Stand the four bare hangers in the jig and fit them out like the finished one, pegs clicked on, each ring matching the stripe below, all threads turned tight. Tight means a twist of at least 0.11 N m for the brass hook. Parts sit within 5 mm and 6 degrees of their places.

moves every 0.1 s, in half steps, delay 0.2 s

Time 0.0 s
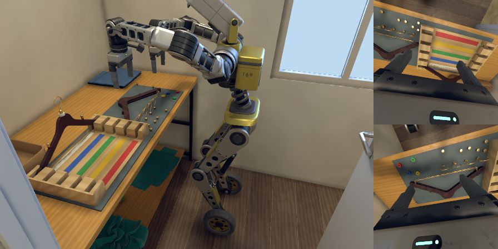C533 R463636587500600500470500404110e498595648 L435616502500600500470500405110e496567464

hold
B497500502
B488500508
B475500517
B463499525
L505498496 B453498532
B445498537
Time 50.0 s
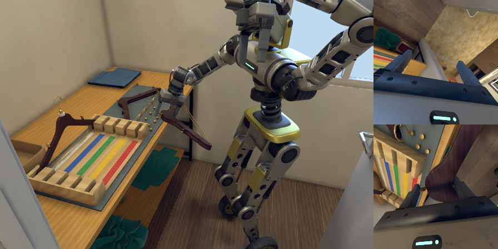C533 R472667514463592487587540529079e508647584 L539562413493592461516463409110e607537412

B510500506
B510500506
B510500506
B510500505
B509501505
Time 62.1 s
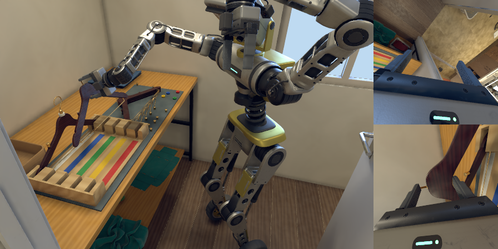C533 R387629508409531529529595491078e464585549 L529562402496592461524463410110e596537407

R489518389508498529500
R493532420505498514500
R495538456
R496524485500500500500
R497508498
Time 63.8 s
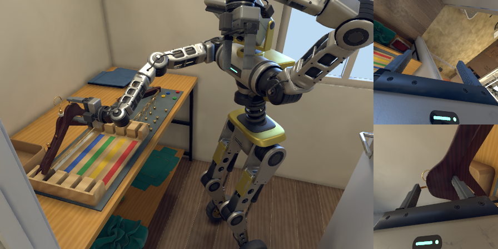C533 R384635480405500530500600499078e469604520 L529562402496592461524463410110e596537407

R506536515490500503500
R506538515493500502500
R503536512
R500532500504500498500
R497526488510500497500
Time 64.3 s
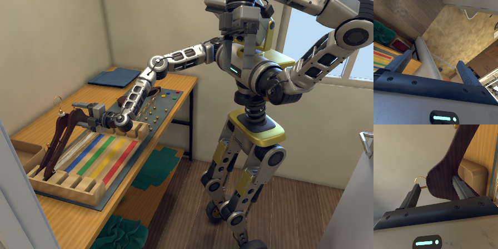C533 R385644483405500530497600492078e469610522 L529562402496592461524463410110e597537407

R496522485511500496500
R497518488510500497500
R498510493
hold
hold
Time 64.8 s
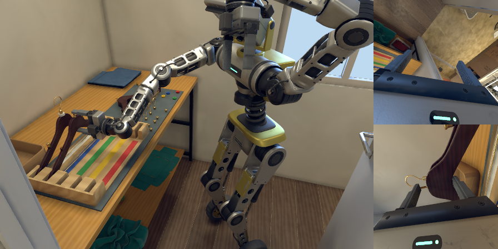C533 R384650480405500530500600500078e473616516 L529562402496592461524463410110e596537407

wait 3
R501500498
R502500497
hold
hold
R500500500500500500516
hold
hold
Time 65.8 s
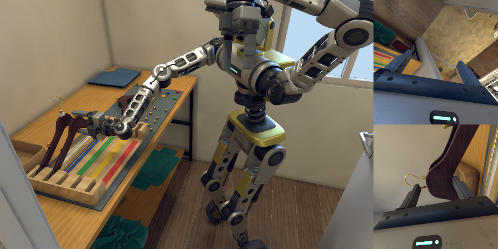C533 R385650480405500530500600500078e473616516 L529562402496592461524463410110e596537407

hold
R504500501
R522498497
R543498500
R552494527500500500497
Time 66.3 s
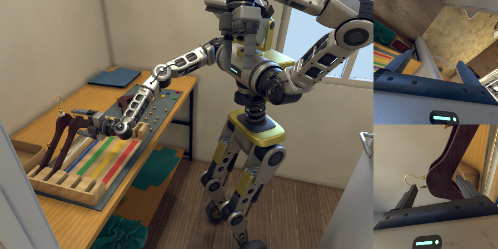C533 R387650479404500530500600500094e472615517 L529562402496592461524463410110e596537407

R555492557
R546492582499502494500
R533496605496502485500
R522498624492502471500
R513506632487502458500
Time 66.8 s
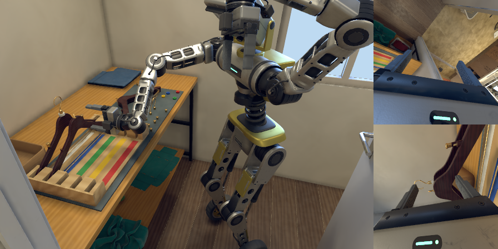C533 R399649492404503529503600499091e464605538 L529562402496592461524463410110e596537407

R509510632484502451500e510450653 Le500502500
R505514629484502448500e528456646
R504516628484500448503e544468641
R502518627483500450500e557480633
R502520627484500451500e563488615
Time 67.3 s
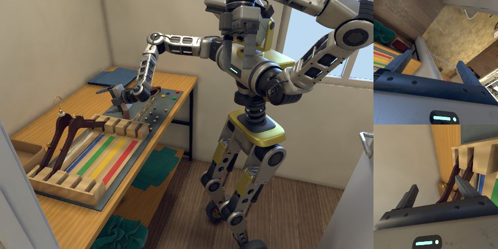C533 R402651527415545527543589487091e468593578 L529562402496592461524463410110e596538407

R503522625486500449500
R503524625486500449500
R503528622484500448500
R504534618484500445500
R507536610485500444500
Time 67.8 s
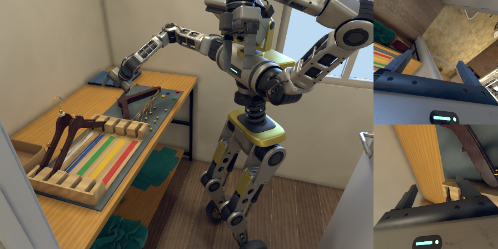C533 R403658565450585516581553475094e484593602 L529562402496592461524463410110e596538407

R508538599485500446500
R507540580485500456500
R503540565489500464500
R502540557492500471500
R502544541495500484500
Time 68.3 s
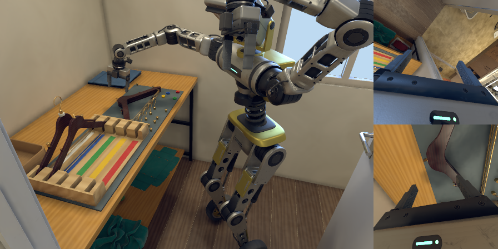C533 R405667588489599503595512470094e479597597 L529562402496592461524463410110e596538407

R501544528499500494500
R499526514
hold
R499500502
hold
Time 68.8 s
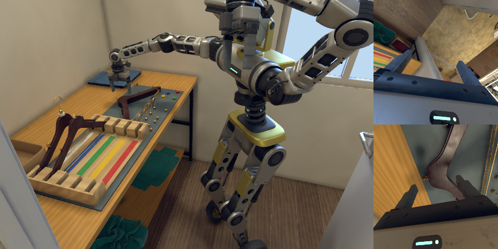C533 R405676596500600500595500470094e475602591 L529562402496592461524463410110e596537407

R499506502
R497528498
R495552496
R496556499
R498544499
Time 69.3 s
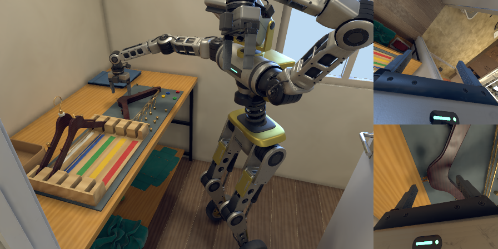C533 R405682596500600500595500470094e474606588 L529562402496592461524463410110e596537407

R498524499
R498508499500498500460
R500502500500498500460
R502500501500500500460
R500500503500500500490
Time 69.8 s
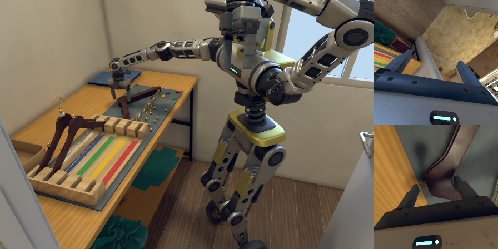C533 R405688595500600500596500471078e472611584 L529562402496592461524463410110e596537407

R499496502500500500490
R498478503500500500490
R498450503e501462516
R496420495
R497398478
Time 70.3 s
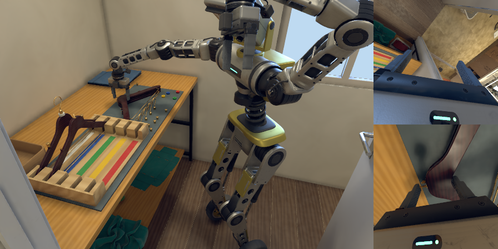C533 R404683596500600500596501471078e473607586 L529562402496592461524463410110e596537407

R499396449
R499404424
R501416406
R502428391e490462480
R502438384500500503500e488460473
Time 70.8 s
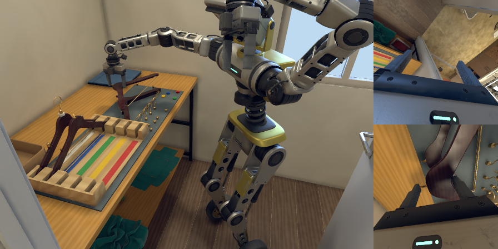C533 R403656578499600500595501470078e475593590 L529562402496592461524463410110e596537407

R502444384503500510500
R497452388508500526500
R490458390513500542500
R489462394516500555500
R490464397517500560500
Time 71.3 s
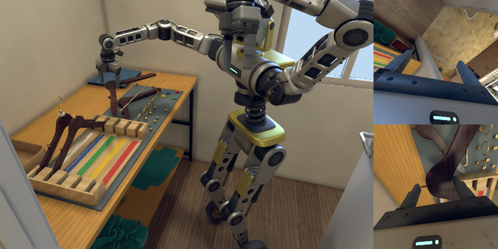C533 R402643550480598507593521471078e473583585 L529562402496592461524463410110e596538407

R489466399517500560500e488466456
R489468399517498560500
R490468397519498562500
R493470397519500562500
R493472397517500563500e471520393
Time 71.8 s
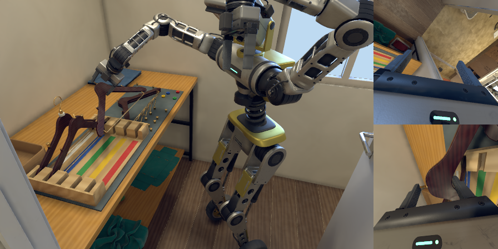C533 R399633519427564524561577482078e469576572 L529562402496592461524463410110e596538407

R494474395517500563500
R498480393517500563500
R499484389518498559500
R502500384514498545500
R505514391508498529500
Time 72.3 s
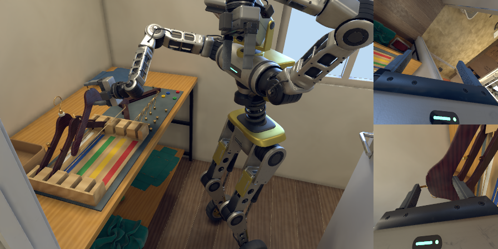C533 R398628493406514530514599496078e465585538 L529562402496592461524463410110e596537407

R503530422505500514500e521568423
R500536457502500504500
R498526486
R500508497
hold
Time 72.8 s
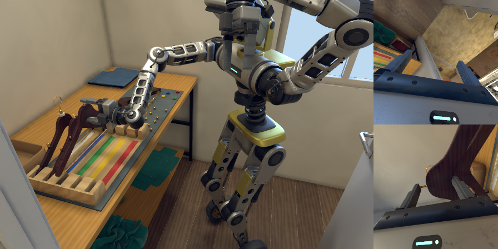C533 R398635475405500530500600500078e469599519 L529562402496592461524463410110e596537407

hold
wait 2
R499500502
R496500502
hold
hold
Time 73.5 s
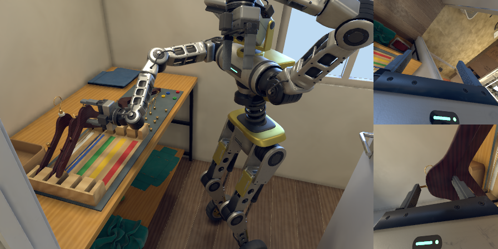C533 R398635475405500530500600500078e469599519 L529562402496592461524463410110e596537407

hold
R503506500498500503500
R506516502495500504500
R507530508492500504500
R505538514490500503500
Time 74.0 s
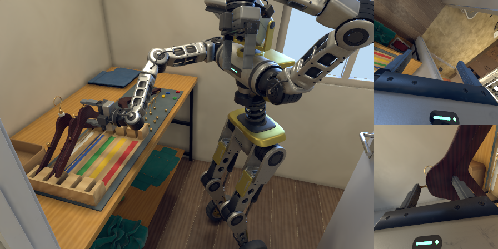C533 R398636476405499530499600498078e469601519 L529562402496592461524463410110e596537407

R504538515
R504536511
R502530501504500501500
R497526490510500497500e508530489
R495522486511500496500
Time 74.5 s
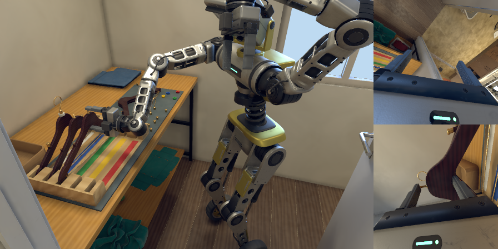C533 R399646478404499530497600494078e469607520 L529562402496592461524463410110e596537407

R497518488510500497500
R499510492
hold
hold
hold
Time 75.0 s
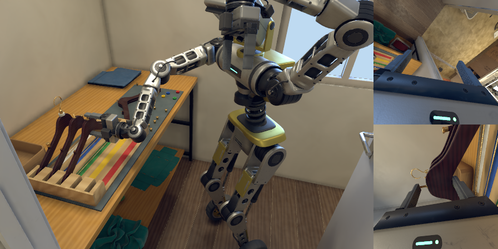C533 R399650475404499530499600501078e472612517 L529562402496592461524463410110e596538407

R500500500500500500516
hold
hold
R500500500
R513500500
R537498500498500499500
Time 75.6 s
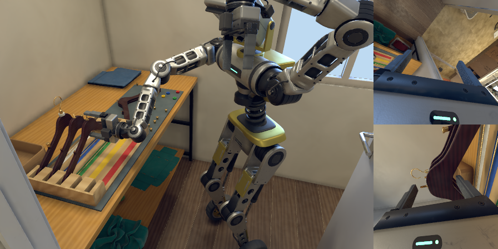C533 R399650475404499530499600501094e471612517 L529562402496592461524463410110e596538407

R551498519496500492497
R550498553493502480500
R542500584491502468500
R526504605486502455500e465444624
R512508617483502442500e477442648 Le499498502
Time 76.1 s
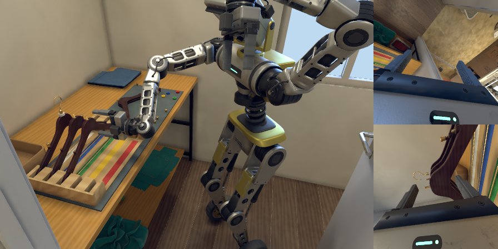C533 R409650482405510529510599497091e465604530 L529562402496592461524463410110e596538407

R503512625481500438500e495452666
R500514630481500438500e515468666
R497514630482502441500e533474655
R494516628482502444503e547484640
R492516627483500447500e554492621
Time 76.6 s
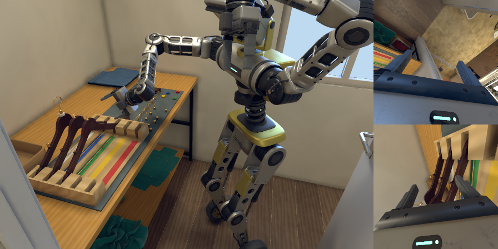C533 R412652515424561524558579482091e466593572 L529562402496592461524463410110e597537407

R492518627484500448500
R491522626485500446500
R491524626485500446500
R492528624485500446500
R492532624486500449500
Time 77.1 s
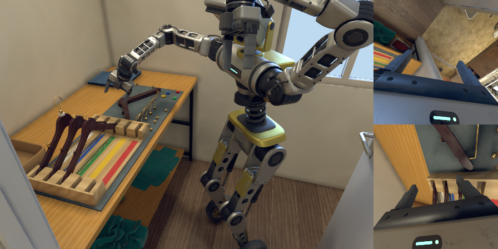C533 R410658553468594510590533472094e479594596 L529562402496592461524463410110e596538407

R489534622487498460500
R485542619492498474500e484518481
R483552612497500488500e484522478
R483558600500500497500
R488560569
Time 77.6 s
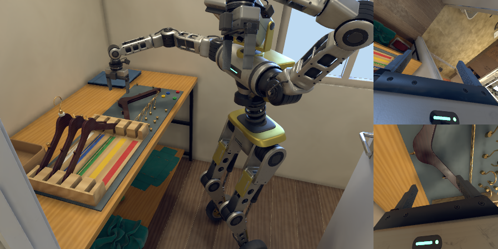C533 R407667583499600500595500470094e477599593 L529562402496592461524463410110e596537407

R492550537
R496528515
hold
hold
hold
